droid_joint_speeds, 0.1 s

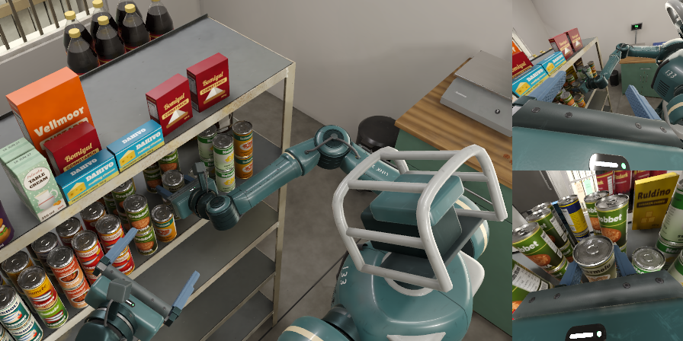R joints 102 -4 -101 79 -149 80 97, 616 98 1217, 95 -3 -31, -4 -100 -1, 52. L joints 45 76 21 101 -38 85 -44, 307 331 1469, 38 -91 -17, -86 -28 -43, 110. Torso joints 487. Camera -104 544 2143, 47 -49 -73, -72 -69 0

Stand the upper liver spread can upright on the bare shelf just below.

[0.09, 0.14, 0.09, 0.78, 0.04, 0.58, 0.26, 0.64, -0.01, -0.01, 0.01, 0.00, 0.00, 0.01, 0.00, 0.00, 0.000]
